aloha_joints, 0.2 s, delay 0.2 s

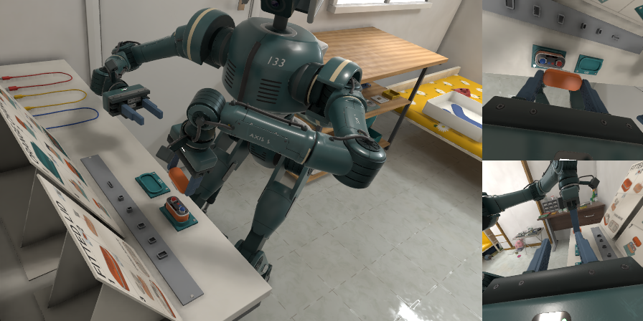R joints 21 61 -27 121 -37 43 -74, 389 -110 942, 14 99 0, 99 -14 -1, 45. L joints 92 32 -83 97 101 -86 51, 455 62 890, -5 -25 -97, -24 -94 25, 67. Torso joints 265. Base. Camera 959 471 1429, -72 -38 -58, -57 80 17
[1.602, 0.556, -1.449, 1.696, 1.761, -1.498, 0.899, 0.61, 0.358, 1.058, -0.476, 2.106, -0.647, 0.745, -1.294, 0.41, 0.265, 0.000, 0.000, 0.000]

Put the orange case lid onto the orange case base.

[1.639, 0.440, -1.557, 1.641, 1.632, -1.604, 0.933, 0.52, 0.358, 1.058, -0.476, 2.106, -0.646, 0.745, -1.294, 0.41, 0.265, 0.000, 0.000, 0.000]
